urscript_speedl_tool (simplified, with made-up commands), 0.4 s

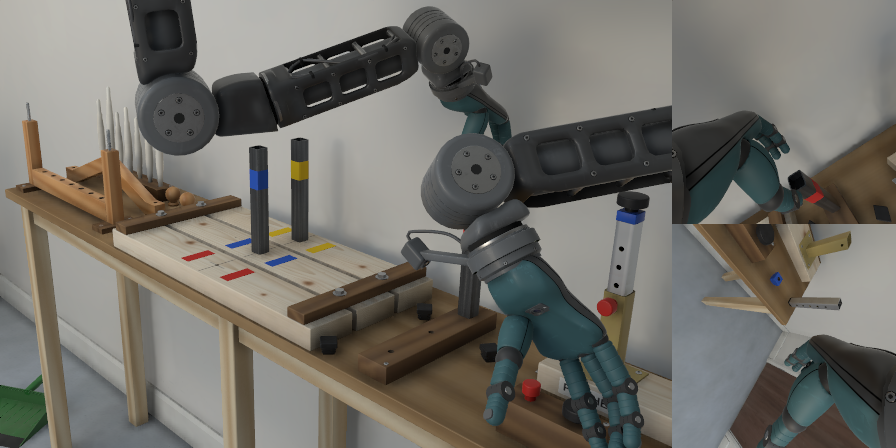R 184 368 553, -10 64 -77, 88 41 22, 96, tips 15 -12 123, 21 106 124, 4 106 125, -13 107 122. L 221 300 1118, 0 100 0, -73 0 -68, 52, tips 15 -13 124, 24 -80 126, 6 -80 125, -10 -40 66. Base. Camera 565, 0 33 94, 100 -1 0

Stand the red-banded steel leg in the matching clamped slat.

right: speedl(in_tool([0.000, 0.000, 0.000, 0.00, 0.00, 0.00]), a=5)
right: rq_move(0)
right: set_thumb([0.000, 0.000, 0.000])
right: set_index([0.000, 0.000, 0.000])
right: set_middle([0.000, 0.000, 0.000])
right: set_ring([0.000, 0.000, 0.000])
left: speedl(in_tool([-0.008, 0.004, 0.117, 0.00, 0.00, -0.01]), a=5)
left: rq_move(144)
left: set_thumb([0.000, -0.012, 0.000])
left: set_index([0.000, 0.010, 0.000])
left: set_middle([0.000, 0.007, 0.000])
left: set_ring([0.000, 0.000, 0.000])
set_base([0.000, 0.000, 0.000])
